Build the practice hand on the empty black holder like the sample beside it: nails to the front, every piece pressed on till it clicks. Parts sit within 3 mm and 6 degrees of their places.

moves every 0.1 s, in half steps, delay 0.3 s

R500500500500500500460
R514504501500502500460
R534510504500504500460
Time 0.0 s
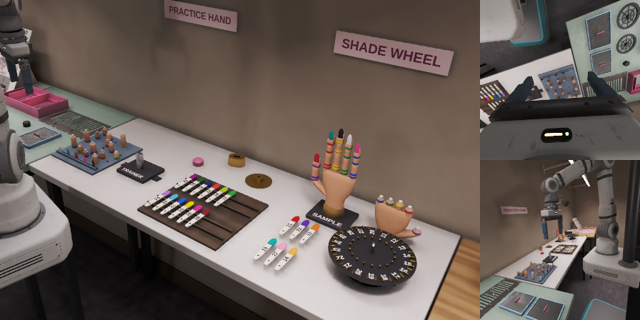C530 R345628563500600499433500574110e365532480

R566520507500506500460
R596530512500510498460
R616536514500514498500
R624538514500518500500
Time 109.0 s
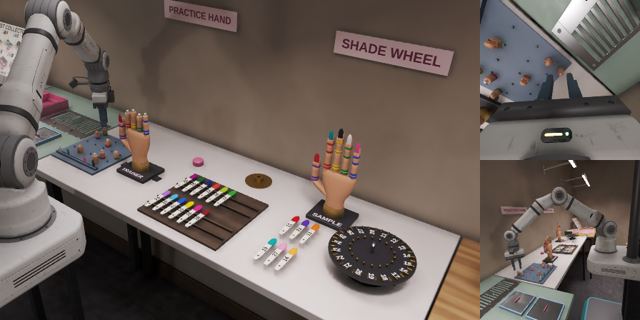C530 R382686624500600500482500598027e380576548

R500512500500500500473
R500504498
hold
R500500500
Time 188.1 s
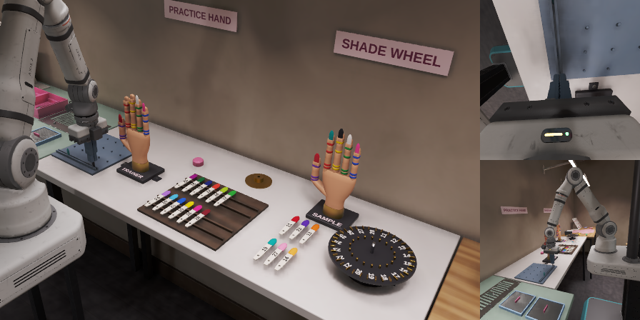C530 R388683564500600500557500582001e383545515

R545376500
R557380501
R563382502
R569386504
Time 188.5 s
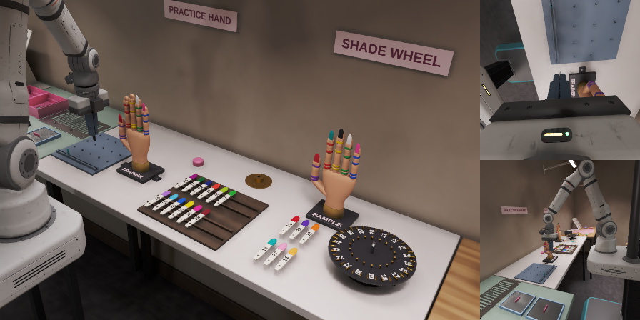C530 R394658564500600500557500582001e382537496

R573390503499500498500
R578400501
R576414501
R561456502
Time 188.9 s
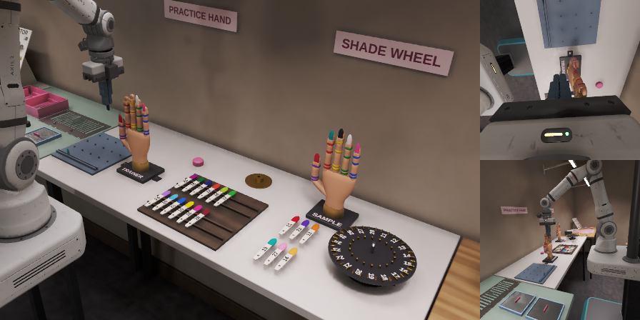C530 R409633565500600500557500582001e383534485

R540496503
R520510503
hold
hold
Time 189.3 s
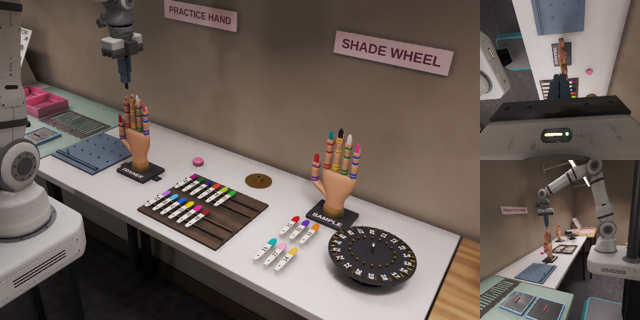C530 R421622565500600500557500582001e385534485

R500502500
hold
hold
hold
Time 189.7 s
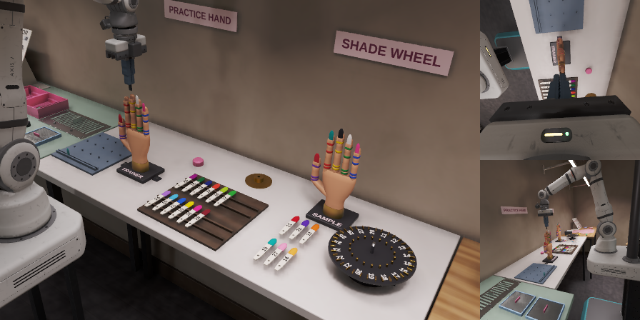C530 R422623565500600500557500582001e386534485

R498508500
R497516497
R497522497
R498522500
R500518502
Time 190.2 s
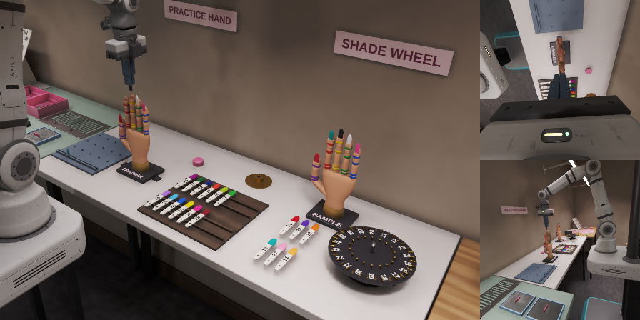C530 R422624565500600500557500582001e386534486

R501512502
R501510502
R502510500
R500508500
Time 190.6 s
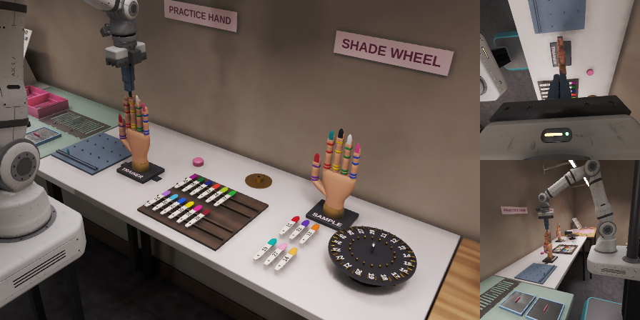C530 R422628565500600500557500582001e387534487

R500506500
hold
hold
R500508500
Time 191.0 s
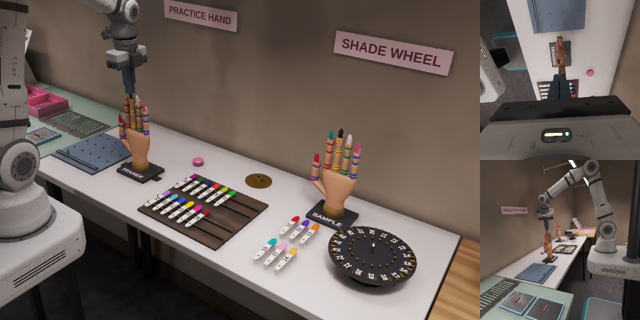C530 R422630565500600500557500582001e387535488

R500514500
R500518500
R500522500
hold
hold
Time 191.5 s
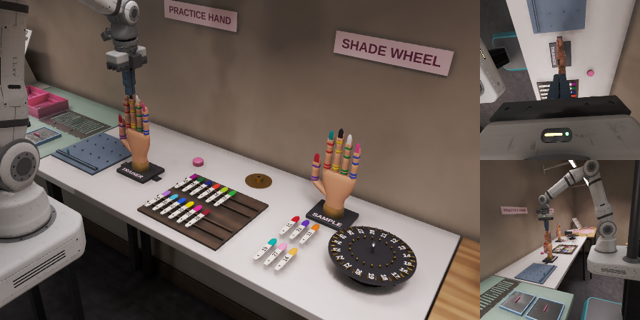C530 R422631565501600500557500582001e387535488

R500514500
R500506500
R500504500
R500502500
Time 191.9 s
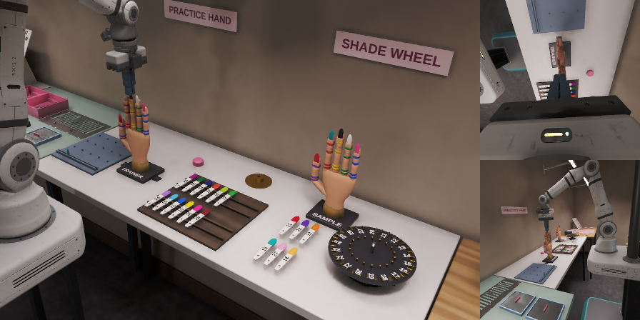C530 R422631565501600501557499582001e387535488

hold
hold
R500502500500500500513
hold
hold
